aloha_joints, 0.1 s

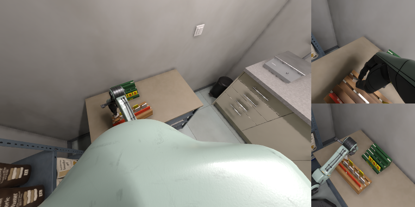R joints -11 11 110 17 -102 -2, 516 177 147, -36 11 -93, 86 42 -28, 0, tips 24 37 150, 27 56 145, 7 43 87, -12 40 81. Torso joints 786. Camera 93 -21 889, 46 -15 -87, -31 -95 0
[-0.197, 0.189, 1.918, 0.297, -1.785, -0.027, 0.00, 0.024, 0.037, 0.150, 0.027, 0.056, 0.145, 0.007, 0.043, 0.087, -0.012, 0.040, 0.081, 0.786]

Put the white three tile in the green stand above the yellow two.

[-0.178, 0.275, 1.820, 0.335, -1.827, -0.197, 0.00, 0.025, 0.040, 0.150, 0.027, 0.054, 0.143, 0.007, 0.043, 0.087, -0.012, 0.040, 0.081, 0.786]
